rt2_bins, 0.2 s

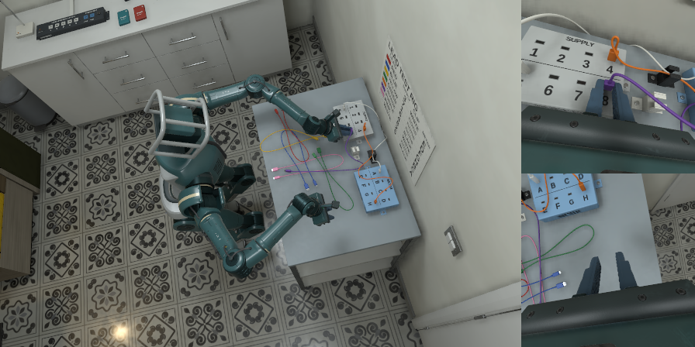R 517 -361 168, 43 1 -90, -1 -100 -1, 25. L 708 20 50, 78 -2 -62, -1 -100 2, 15. Base. Camera 402 -819 1699, -6 41 -91, 97 -20 -16

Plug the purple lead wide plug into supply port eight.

0 128 128 128 128 128 128 197 128 128 131 128 128 128 255 128 128 128
